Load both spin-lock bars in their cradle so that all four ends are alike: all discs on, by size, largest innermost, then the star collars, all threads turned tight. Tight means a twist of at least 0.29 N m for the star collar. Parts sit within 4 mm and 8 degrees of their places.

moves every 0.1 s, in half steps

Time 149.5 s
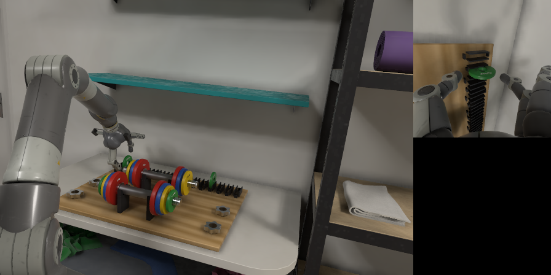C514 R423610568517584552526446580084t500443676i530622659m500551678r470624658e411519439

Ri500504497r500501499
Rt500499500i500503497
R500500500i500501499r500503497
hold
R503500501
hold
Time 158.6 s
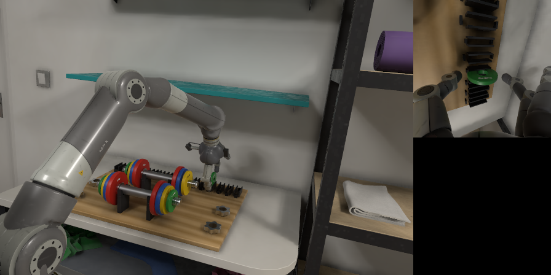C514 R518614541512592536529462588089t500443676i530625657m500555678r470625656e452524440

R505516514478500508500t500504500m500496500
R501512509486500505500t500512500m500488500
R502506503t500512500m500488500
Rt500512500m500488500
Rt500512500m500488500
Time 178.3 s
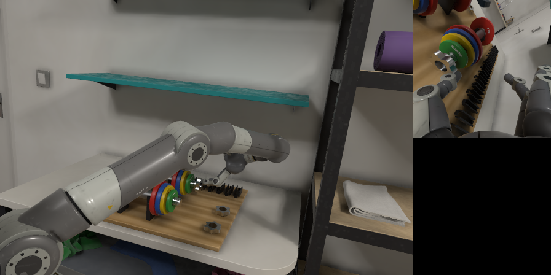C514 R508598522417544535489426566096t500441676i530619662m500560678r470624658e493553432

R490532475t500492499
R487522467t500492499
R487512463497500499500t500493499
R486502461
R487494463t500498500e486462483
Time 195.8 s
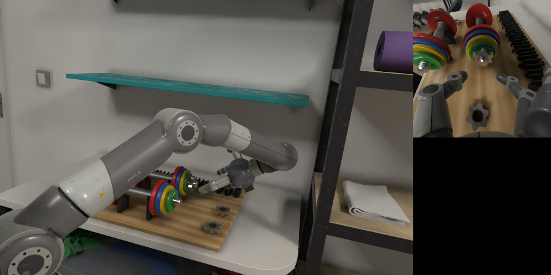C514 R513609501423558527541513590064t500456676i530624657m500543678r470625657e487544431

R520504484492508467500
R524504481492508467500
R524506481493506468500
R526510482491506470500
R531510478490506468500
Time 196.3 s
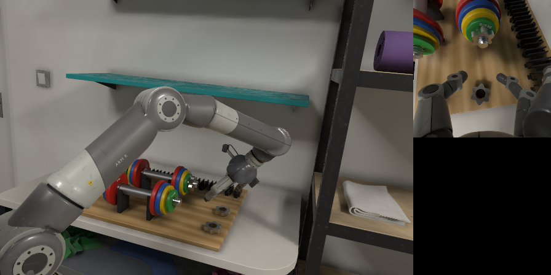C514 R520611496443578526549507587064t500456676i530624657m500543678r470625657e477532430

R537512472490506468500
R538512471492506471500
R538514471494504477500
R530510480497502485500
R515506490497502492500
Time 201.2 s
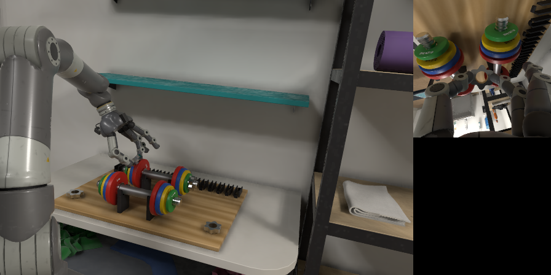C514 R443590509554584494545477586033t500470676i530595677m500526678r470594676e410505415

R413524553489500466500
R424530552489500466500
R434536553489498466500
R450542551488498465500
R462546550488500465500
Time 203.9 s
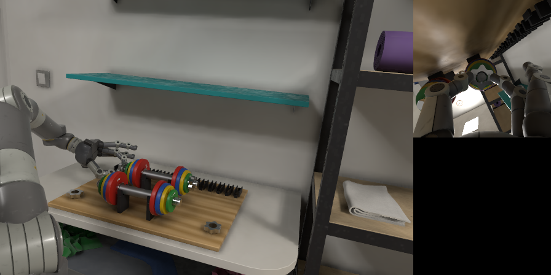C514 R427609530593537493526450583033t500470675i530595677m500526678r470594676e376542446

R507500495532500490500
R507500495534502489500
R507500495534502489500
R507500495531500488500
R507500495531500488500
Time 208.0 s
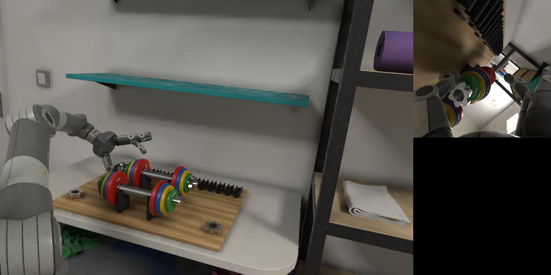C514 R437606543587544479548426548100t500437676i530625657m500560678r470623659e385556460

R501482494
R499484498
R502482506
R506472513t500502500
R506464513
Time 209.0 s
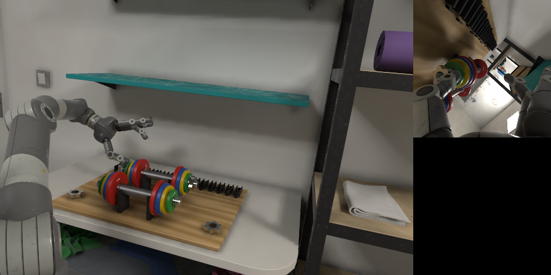C514 R438591542588544480548425546096t500441676i530625657m500560678r470623659e386552459

R490484468t500497500
R489492464t500496500
R489502464t500495500
R489512466t500495500
R491522470498502501500t500493500
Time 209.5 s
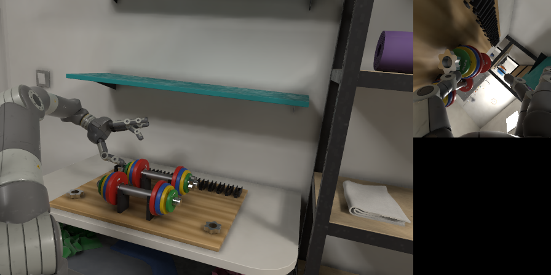C514 R435590532588544480548426547096t500441676i530625657m500560678r470623659e382542450

R493532476t500492500
R497538485t500492500
R499544496t500492500
R503540505
R506534513
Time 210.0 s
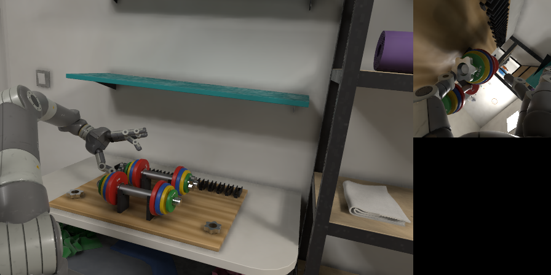C514 R435600530587544479548427548103t500434676i530625657m500560678r470623659e381542450

R509530520
R510524529t500500499
R511514534t500502499
R514504534500502500500t500503499
R514494534t500504500
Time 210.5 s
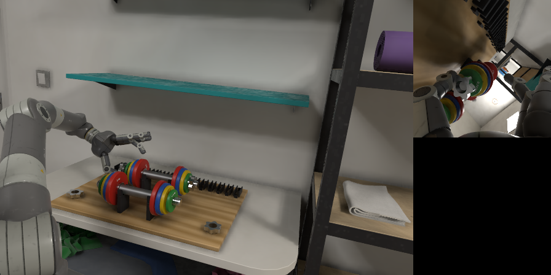C514 R438605538587544477549427547105t500433675i530625657m500560678r470623659e383552457

R514484534t500505500
R512474528t500506501
R511466519t500507501
R507460510t500508501
R503458498500500500500
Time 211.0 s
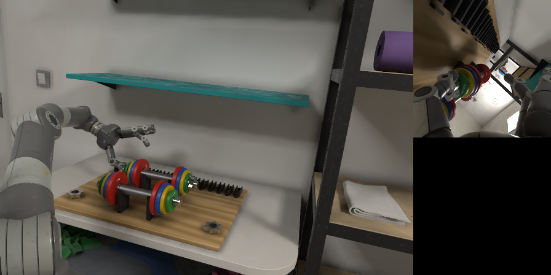C514 R440598545587544478549425545101t500436676i530625657m500560678r470623659e387558462

R501452484t500507501
R500456471
R497474478t500499500
R495492493t500497500
Rt500495499
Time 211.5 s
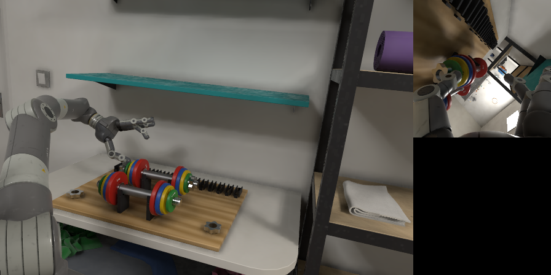C514 R439591542587544478549426546095t500442676i530625657m500560678r470623659e386552459

Rt500495499
R498500497t500494499
hold
Rt500494500
Rt500494500
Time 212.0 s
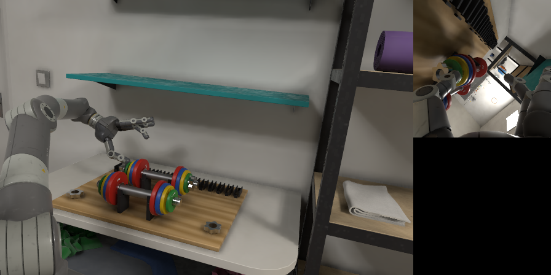C514 R439590541587544478549426546098t500439676i530625657m500560678r470623659e386552458

R502502499t500494500
R499498491t500494500
R494494477
R489494464
R487500460t500492499
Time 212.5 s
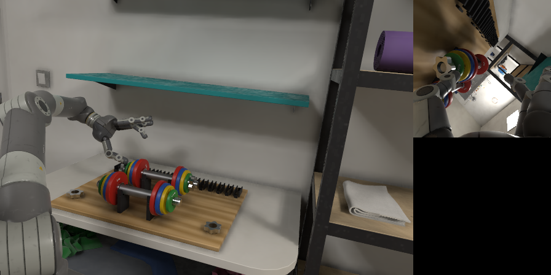C514 R438589536587544478549426546098t500439676i530625657m500560678r470623659e384547455

R489512464
R491522465
R493532473t500490499e498482487
R495538482500502500500
R497542492
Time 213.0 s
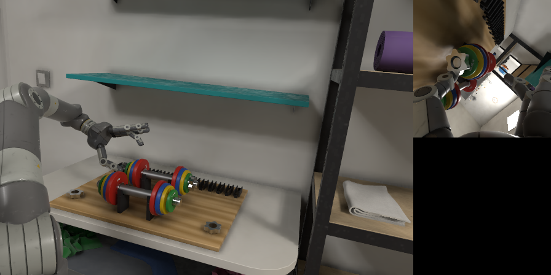C514 R436595529587544477549426547104t500433675i530625657m500560678r470623659e382541449

R500540500t500497500
R504536509
R509532520t500501501
R511524526t500503501
R513516530t500504501
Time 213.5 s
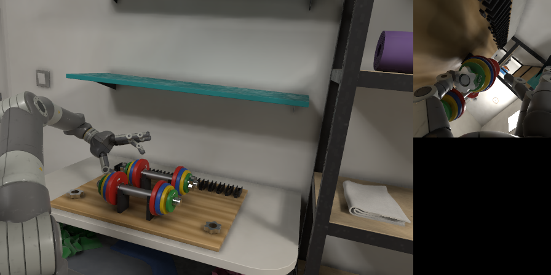C514 R438604533587544477549427546105t500432676i530625657m500560678r470623659e383547454

R514508534t500505500
R513498537t500505500
R513488533500502500500t500506500
R512478528
R510468522t500506500
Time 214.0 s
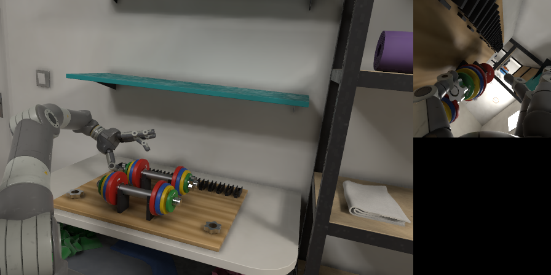C514 R441602542586544476550427546103t500434676i530625657m500560678r470623659e387556461

R509460513t500507500
R506458501
R500454490t500507501
R497454475t500505501
R496466469t500500501
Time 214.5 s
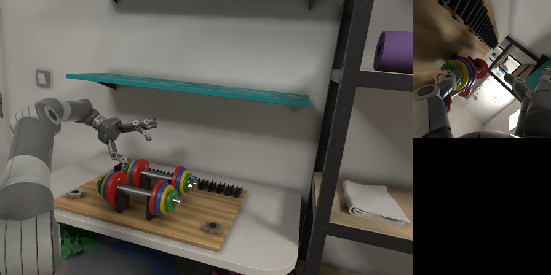C514 R441592542587544476550426544096t500441676i530625657m500560678r470623659e388554461

R492480471t500497500
R491488465t500495499
R488494462t500495499
R488506465500502500500t500494499
R490516468
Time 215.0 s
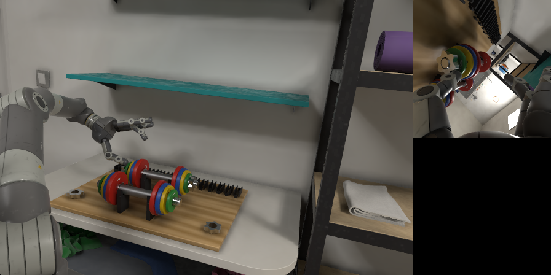C514 R439589533587544476550426545095t500442676i530625657m500560678r470623659e384544452

R492526471t500492499
R495534479
R498540489t500491500
R500540500t500492500
R503538508
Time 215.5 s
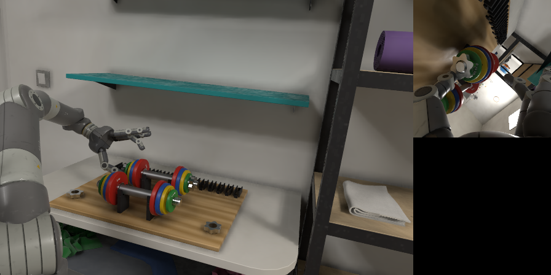C514 R438599528587544475550426546103t500434676i530625657m500560678r470623659e382542450

R509534516
R511528524t500499500
R512520531500502500500t500501500
R514510534t500503500
R514500534t500504500
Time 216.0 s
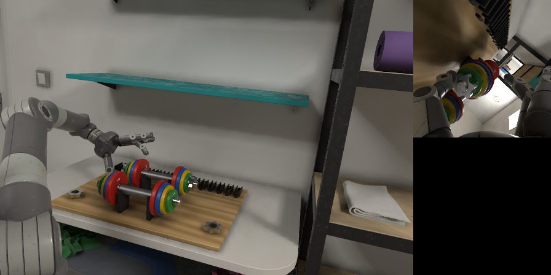C514 R441605536586544474551427545105t500432675i530625657m500560678r470623659e384551457

R514488534t500504501
R512480531t500505501
R513472525t500507501
R509464516t500508501
R506460505500500500500t500508501
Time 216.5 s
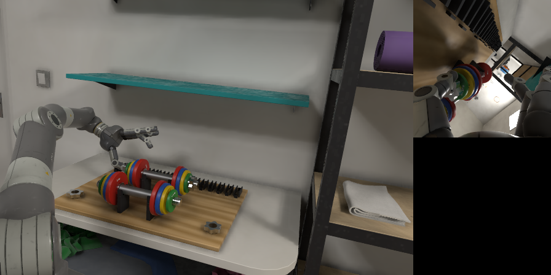C514 R443599544586544474551426544104t500433676i530625657m500560678r470623659e388558462

R503456493t500508500
R499452481t500508500
R497462475
Rt500498500
Rt500496500
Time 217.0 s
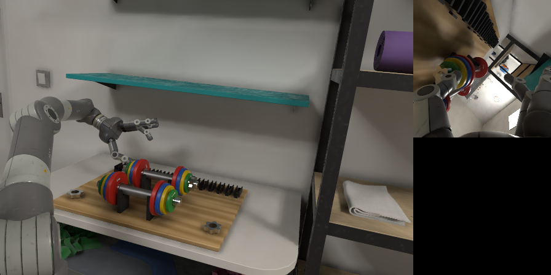C514 R443591541586544475551426544095t500442676i530625657m500560678r470623659e388553460

Rt500495500
Rt500495499
Rt500494499
hold
R499496491t500494500
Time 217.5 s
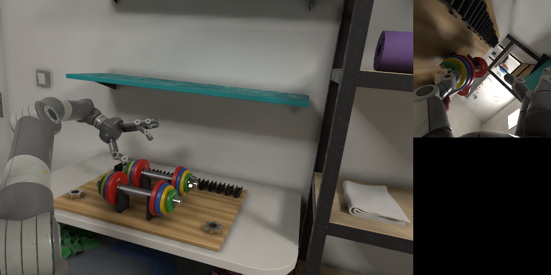C514 R443591541586544474551426545097t500440676i530625657m500560678r470623659e388554460

R494488477t500494500
R492486467t500494500
R488494462t500493500
R488504462498502501500
R488514465
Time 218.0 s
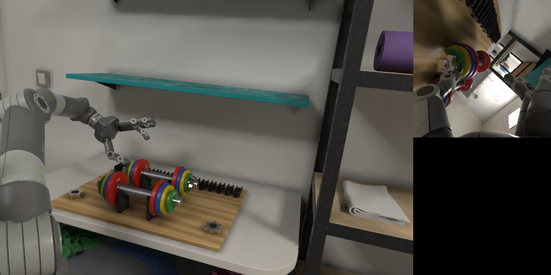C514 R441589532586544474551426545098t500439676i530625657m500560678r470623659e385545453

R490526468t500492499
R493532476t500492499e498482487
R497538485
R499540496
R502538503t500498500
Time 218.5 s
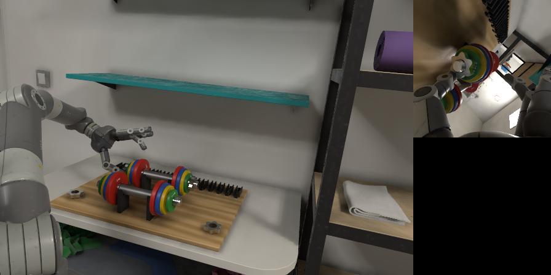C514 R439597528586544473551427545104t500433675i530625657m500560678r470623659e383542451

R506534513t500499500
R509530520t500501500
R510524529t500502500
R511514534t500503500
R514504534502502499500t500504500
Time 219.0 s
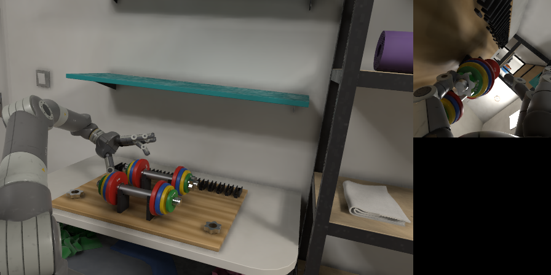C514 R442605535586544473551427545104t500433675i530625657m500560678r470623659e385549457

R514494534t500505500
R514484531
R511472526t500506501
R511466519t500506501
R507460510t500507501
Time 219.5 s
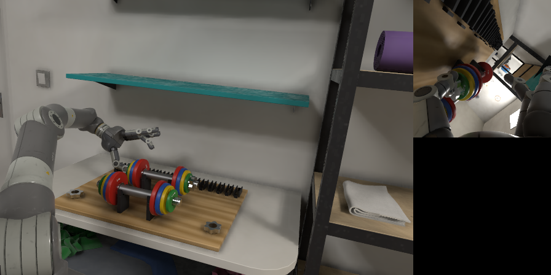C514 R445600542586544473551426543103t500434676i530625657m500560678r470623659e389558463

R504456499t500507501
R500452486t500508501
R498454470
R495468467495498503500t500499500
R491482470t500498499
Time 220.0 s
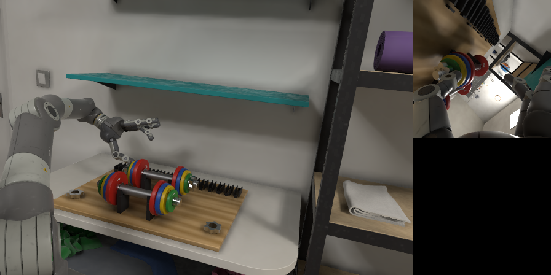C514 R444590538586544473552426543095t500442677i530625657m500560678r470623659e388551459

R493488473t500496499
Rt500495499
R500496500t500494499
R501486509t500493500
R498484504493498500500t500506500m500491500r500502498
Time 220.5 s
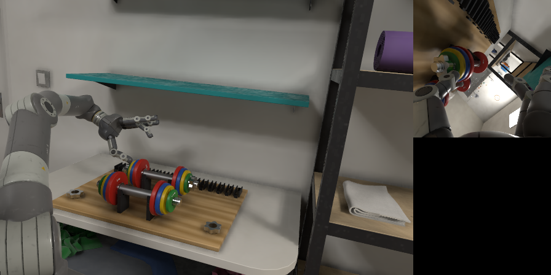C514 R443587537586544473552427544100t500437676i530625657m500560678r470623659e387548457

R490496492481492501500t500513500m500488500
R483508482474486501500t500513500m500488500
R480516478471486500500m500489500
R481524476470486502500m500495500
R482530478470486502500t500504500m500495500
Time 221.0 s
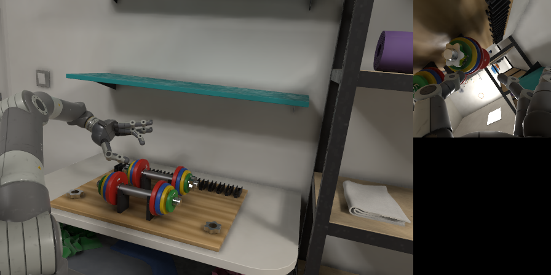C514 R439591531588538473545443568071t500450676i530625657m500545678r470622659e383546454

R482534478472486502500t500504500m500498500
R483542482472486502500t500501500m500499500
R486546487472486502500t500506500i500499501m500491499r500501499
R489548491472486502500t500503500i500500499m500499500r500502498
R489546495472486502500t500506499i500499501m500493499r500502498
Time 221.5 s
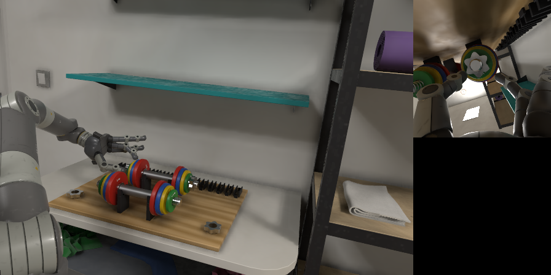C514 R435601528591533476536462585061t500455676i530624658m500539678r470621660e378547451

R491546501471486500500t500501500i500501499m500504500r500504496
R495536503477490501500t500499500i500504497
R498516501i500502498m500504501r500505496
Rr500503497
hold
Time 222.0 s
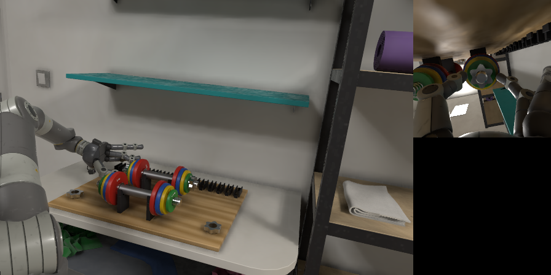C514 R434608528593530477530477592064t500455676i530624657m500542678r470624658e377550453

R500500500
R500500500495500503500
R501500502486498505500
R501500502485500506500
R500500500492500503500
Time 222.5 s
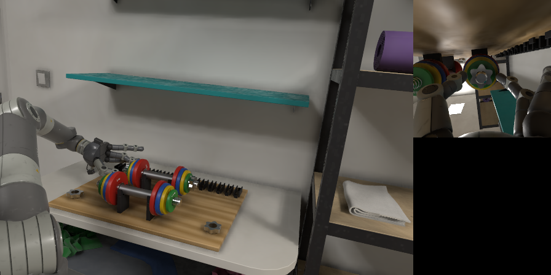C514 R434609528592531475530486594064t500455676i530624657m500542678r470624657e378551454

hold
hold
Rt500508500m500491500
Rt500512500m500488500
Rt500512500m500488500
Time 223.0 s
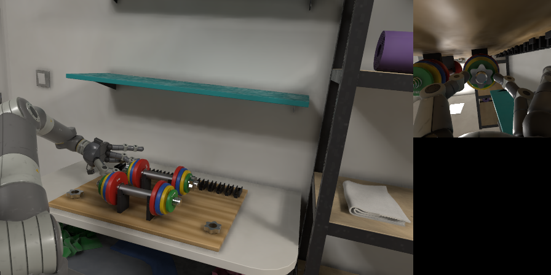C514 R434609528592531475530485594048t500463676i530624657m500534678r470624657e377551454

Rt500512500m500487500
Rt500512500m500487500
Rt500502499m500496498
Rt500513495i500495504m500480491r500495504
R503498501t500524490i500493506m500463482r500493506
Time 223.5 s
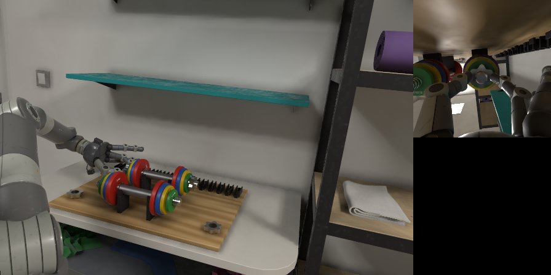C514 R434609528592531475530485594035t500468676i530622659m500526677r470622659e377551454

Rt500530487i500492506m500457477r500492506
Rt500529488i500492506m500458479r500492506
Rt500531488i500492506m500456478r500492506
R498498501i500492505r500492505
Ri500492505r500492505
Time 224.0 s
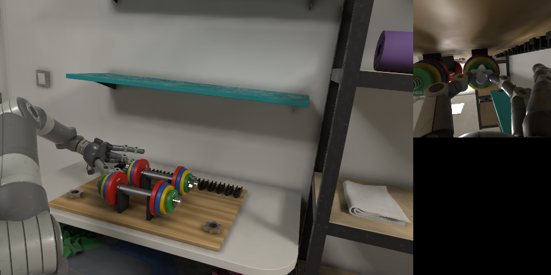C514 R434609528592531475530485594033t500469675i530609669m500526677r470609668e378551454

Ri500492505r500492505
Ri500492505r500492505
Ri500492505r500492504
R498498501508500497500i500493503r500492504
R498500501520500494500
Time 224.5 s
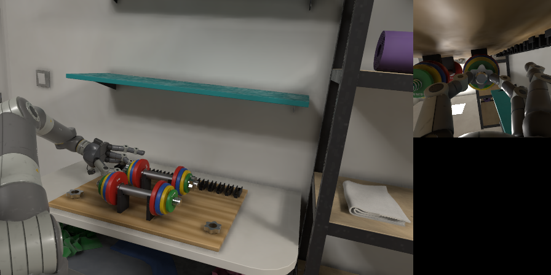C514 R434609528592530477530481593033t500469675i530597675m500525677r470598675e377551453

R497502499528500491500
R497502499532500490500i500498501r500498501
R497504499534500489500e496486488
R497506499534500489500
R497506499532500490500
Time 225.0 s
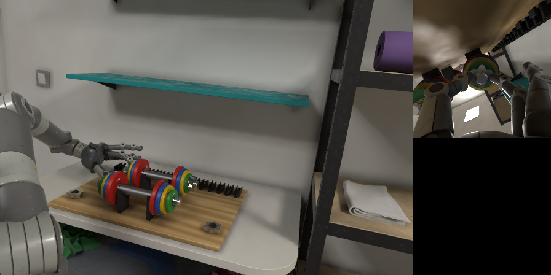C514 R434609528595526485527450583033t500470675i530595676m500526677r470595676e376547450

R497506499532500490500
R497506499533500492500
R497506499535500491500
R497506499534500489500
R497506499534500489500
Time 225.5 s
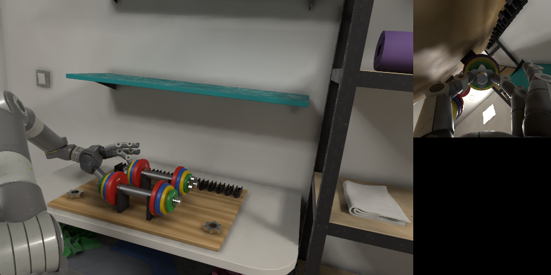C514 R434609528597521492521428566033t500470675i530595676m500527678r470595676e373546447

R498506501534500489500
R498506501535500491500
R498506501527500493500
R498504501514500495500
hold
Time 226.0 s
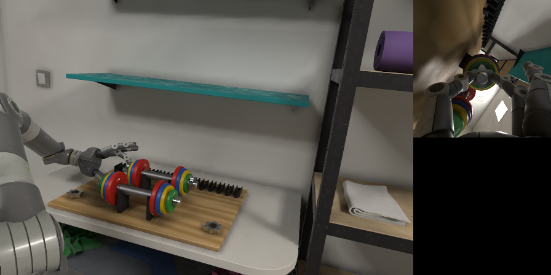C514 R434609527599515496515413547033t500471675i530595676m500527678r470595676e370547446

hold
R498504501515500497500
R498504501524500493500
R498504501518500495500
hold
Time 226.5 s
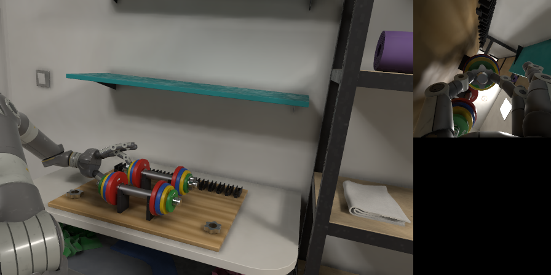C514 R434609527599512498512409539033t500471675i530595676m500527678r470595676e369548445

hold
R499498503t500522492m500464484
R501494502t500508498m500487496
Rt500499500m500501500
Rt500499500m500502500
Rt500498500m500504500
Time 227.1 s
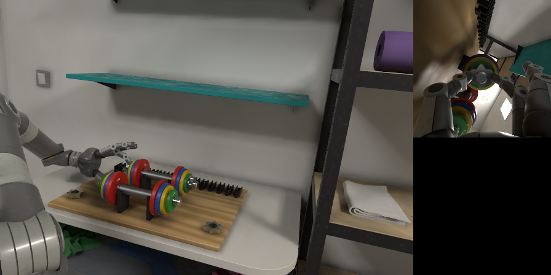C514 R434609528599512498512408538038t500467676i530595676m500528678r470595676e369548445

Rt500498500m500504500
Rt500489500i500515492m500514500r500514492
R500500500t500486500i500517491m500514500r500517491
Rt500486500i500517490r500517490
Rt500495500i500516489m500503500r500515490
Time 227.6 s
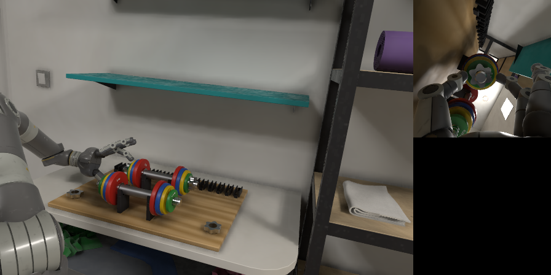C514 R434608528599512498512408537066t500454676i530611668m500543678r470611668e369548445

R497500499t500501500i500513490r500512490
R477496506498500504500r500509493
R459492511495498511500i500504497
R461494503491496518500i500503497r500505496
R475498493485496525500
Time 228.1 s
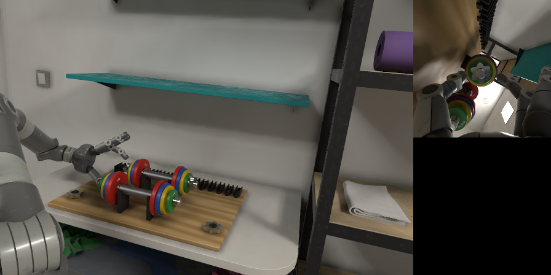C514 R427608529598520499518411541065t500455676i530623658m500543678r470623659e369546444

R482500488483496531500
R482500488483496531500
R483500485484496530500
R483502485484496530500
R483500485483496531500
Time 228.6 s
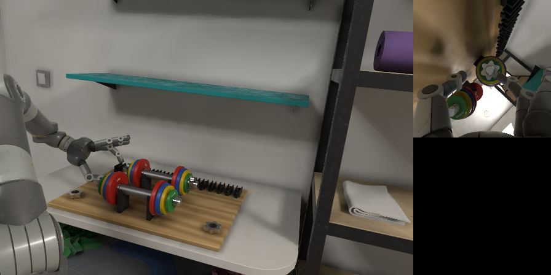C514 R421608525589546498539427556065t500455676i530625657m500543678r470625657e377534440

R479502483484496533500
R476502483485496532500
R478502481484496530500
R478504481483496531500
R474506479483496531500
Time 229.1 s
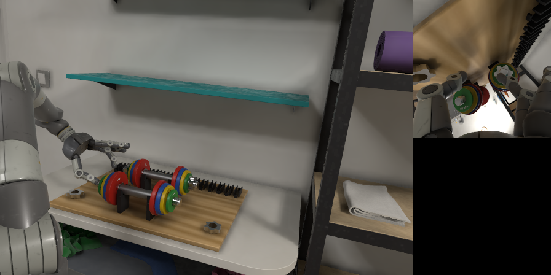C514 R414610520571569492555452568065t500455676i530625657m500543678r470625657e386525437

R472506478484496530500
R469506476484496530500
R465508473483496531500
R462508470483498531500
R456510467483498531500
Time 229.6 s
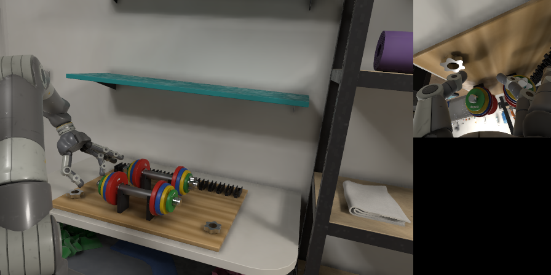C514 R404612513549585482562480576065t500455676i530625657m500543678r470625657e394521435

R451512464484496530500
R453512464487496523500
R462510470491498516500
R479506483
hold
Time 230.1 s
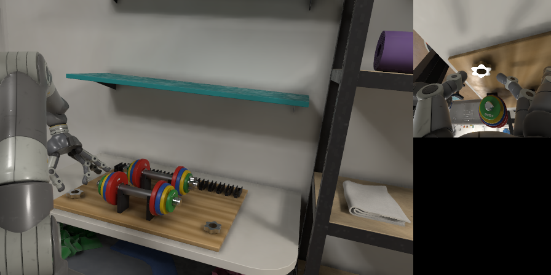C514 R393615505534590474561499579065t500455676i530625657m500543678r470625657e396518433

hold
hold
R505514497
R509528492498498501500
R510530490499496503500
